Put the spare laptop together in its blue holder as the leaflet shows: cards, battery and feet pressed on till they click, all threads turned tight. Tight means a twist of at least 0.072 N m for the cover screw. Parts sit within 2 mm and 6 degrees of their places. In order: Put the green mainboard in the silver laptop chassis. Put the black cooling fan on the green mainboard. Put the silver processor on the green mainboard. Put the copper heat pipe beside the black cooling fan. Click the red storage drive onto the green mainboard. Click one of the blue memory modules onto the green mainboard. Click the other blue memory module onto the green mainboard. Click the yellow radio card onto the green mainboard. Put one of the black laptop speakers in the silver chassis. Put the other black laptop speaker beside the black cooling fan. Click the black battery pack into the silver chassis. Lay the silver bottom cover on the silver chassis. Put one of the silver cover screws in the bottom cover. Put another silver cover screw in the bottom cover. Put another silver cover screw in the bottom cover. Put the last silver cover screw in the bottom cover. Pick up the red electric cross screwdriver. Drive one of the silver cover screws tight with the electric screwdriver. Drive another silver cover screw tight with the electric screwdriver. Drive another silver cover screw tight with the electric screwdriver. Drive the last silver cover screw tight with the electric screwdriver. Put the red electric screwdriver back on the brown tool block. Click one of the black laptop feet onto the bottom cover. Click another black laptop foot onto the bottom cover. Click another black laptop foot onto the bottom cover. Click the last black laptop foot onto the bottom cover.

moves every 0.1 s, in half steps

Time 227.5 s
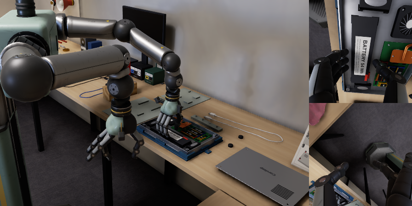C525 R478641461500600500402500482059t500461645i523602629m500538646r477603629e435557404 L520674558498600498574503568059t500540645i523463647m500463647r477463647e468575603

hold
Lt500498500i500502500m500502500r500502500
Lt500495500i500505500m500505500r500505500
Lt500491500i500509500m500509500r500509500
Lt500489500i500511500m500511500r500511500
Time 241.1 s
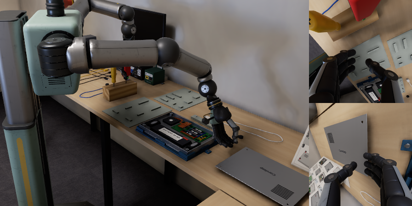C525 R581667528542579455446561557017t500482644i523516646m500516647r477516646e510573512 L468643654500600500598500518024t500522645i523480647m500480647r477480647e409558692

hold
hold
R499498496
R501498494
hold
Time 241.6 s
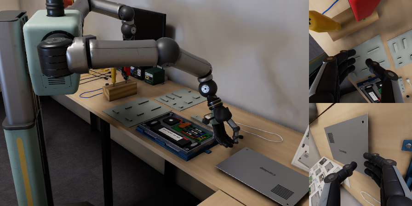C525 R581667527542579455446561558017t500482644i523516646m500516647r477516646e510573512 L468643654500600500598500518024t500522645i523480647m500480647r477480647e409558692

hold
hold
R490508500
R485520504500502500500
R484530505
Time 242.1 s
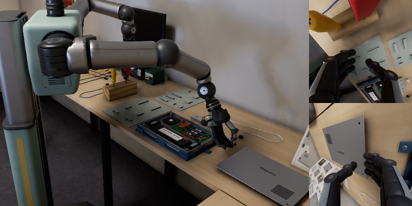C525 R580670528541579455446561558017t500482644i523516646m500516647r477516646e510574513 L468643654500600500598500518024t500522645i523480647m500480647r477480647e409558692

R485534504
R492532499
R499524496
R501520494
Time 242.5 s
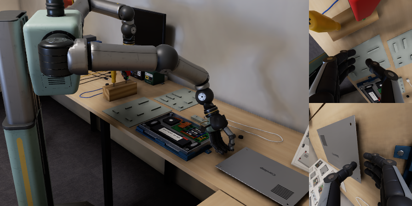C525 R578677528541579455446561558017t500482644i523516646m500516647r477516646e509579514 L468643654500600500598500518024t500522645i523480647m500480647r477480647e409558692

R501514494
R499508496
R498504497
hold
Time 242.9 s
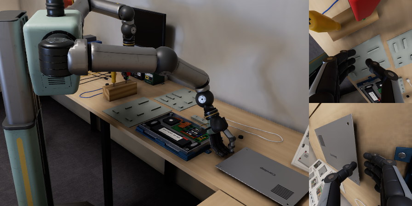C525 R579679528541579455446561558017t500482644i523516646m500516647r477516646e509581515 L468643654500600500598500518024t500522645i523480647m500480647r477480647e409558692

hold
R500498497
hold
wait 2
R498498497
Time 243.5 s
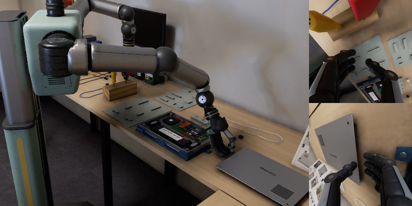C525 R579679528541579455446561558017t500482644i523516646m500516647r477516646e509581515 L468643654500600500598500518024t500522645i523480647m500480647r477480647e409558692

R500498493
R502498489
R502498489
R502500489
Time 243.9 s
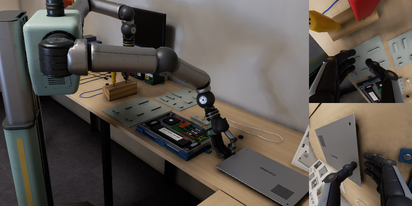C525 R580679526541579455446561558017t500482644i523516646m500516647r477516646e509581514 L468643654500600500598500518024t500522645i523480647m500480647r477480647e409558692

R503500488500498500500e502512489
R502498489
R500498490
hold
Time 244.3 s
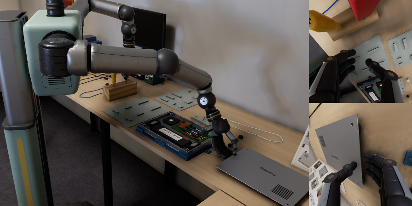C525 R581679524542579455446561558017t500482644i523516646m500516647r477516646e510582511 L468643654500600500598500518024t500522645i523480647m500480647r477480647e409558692

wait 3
Rt500501500i500499500m500498500r500499500
Rt500504500i500496500m500495500r500495500
hold
Rt500504500i500496500m500495500r500495500
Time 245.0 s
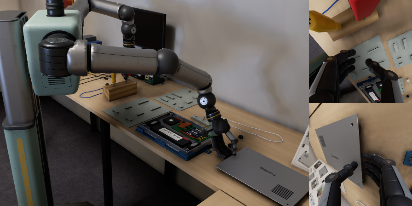C525 R581679524542579455446561557011t500484644i523513646m500513647r477513647e510582511 L468643654500600500598500518024t500522645i523480647m500480647r477480647e409558692

Rt500504500i500496500m500495500r500495500
Rt500504500i500496500m500495500r500495500
Rt500504500i500496500m500495500r500495500
Rt500504500i500496500m500495500r500495500
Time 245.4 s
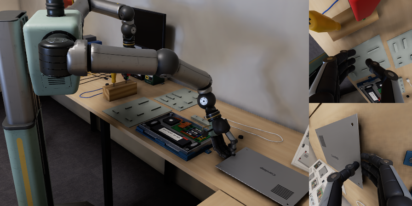C525 R581679524542579455446561557002t500488644i523509646m500508647r477508647e510582511 L468643654500600500598500518024t500522645i523480647m500480647r477480647e409558692

Rt500504500i500496500
Rt500504501i500496501
Rt500502500i500499500m500499499
Rt500503498i500499499m500496498r500497499
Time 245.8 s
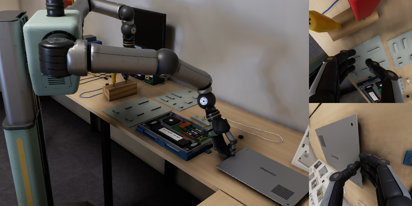C525 R580679524542579455446561557000t500491645i523505647m500507647r477505647e510582511 L468643654500600500598500518024t500522645i523480647m500480647r477480647e409558692

R498496497t500504498i500498499
Rm500496499
Rt500503499i500499500
R499496498
hold
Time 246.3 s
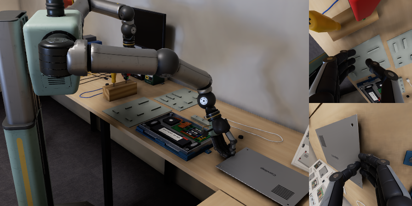C525 R581679524542579455446561557000t500492645i523504646m500506647r477503646e510582511 L468643654500600500598500518024t500522645i523480647m500480647r477480647e409558692

hold
R498498497
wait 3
R502498499t500502499i500501500m500497499r500501500
R503496500t500497500i500506501m500502499r500506501
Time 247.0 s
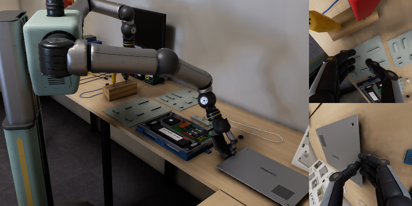C525 R581679524542579455446561557000t500492645i523504646m500506647r477503646e510582511 L468643654500600500598500518024t500522645i523480647m500480647r477480647e409558692

R505496504t500492500i500511500m500508499r500512500
R508496507502502499500t500490500i500511500m500510499r500513500
R508498504i500508500
R506504501
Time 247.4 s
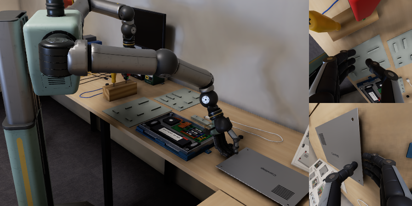C525 R583678526542579455447561558014t500483645i523515646m500515646r477515646e509583514 L468643654500600500598500518024t500522645i523480647m500480647r477480647e409558692

R503508498
R502510496500500500500
R501506494
R499504496
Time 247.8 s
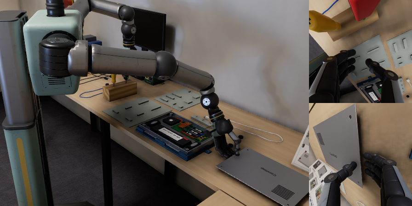C525 R584681526541579455447561558017t500482645i523516646m500516646r477517646e508585515 L468643654500600500598500518024t500522645i523480647m500480647r477480647e409558692

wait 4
Rm500501501r500500501
hold
Ri500501501
Rr500501501
Ri500501500
R500500493i500501500
R503500490
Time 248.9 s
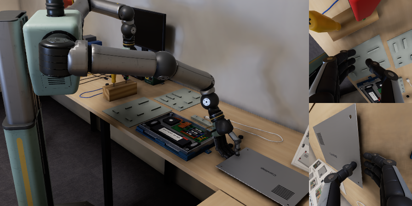C525 R584681525542579455447561558017t500482645i523516646m500516647r477516647e508585515 L468643654500600500598500518024t500522645i523480647m500480647r477480647e409558692

R504502489r500502500
R504502489500502500500m500502500e496520508
R504502489e496520508
R504502489e496514505
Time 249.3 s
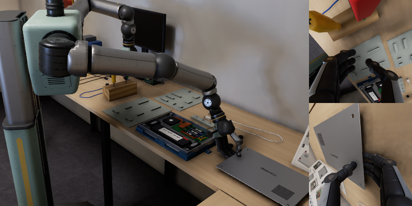C525 R585681524541579455447561559017t500482645i523516646m500516646r477516646e508587515 L468643654500600500598500518024t500522645i523480647m500480647r477480647e409558692

Rm500502501
Rm500502501
Rr500503501
Ri500502501
Rt500501501i500500501m500500501r500500501
Rt500504500i500496500m500496500r500496500
Rt500505500i500495500
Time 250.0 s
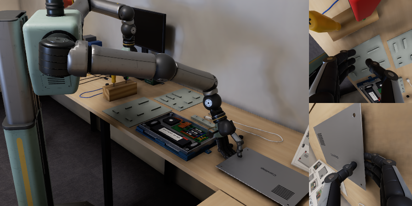C525 R586681523541579455447561559015t500482645i523515647m500515647r477515647e508587515 L468643654500600500598500518024t500522645i523480647m500480647r477480647e409558692

Rt500505500i500495500m500495500r500495500
Rt500503500i500495500m500496500r500496500
Rt500499500i500495500m500495500r500495500
Rt500502500i500499500m500499500r500499500
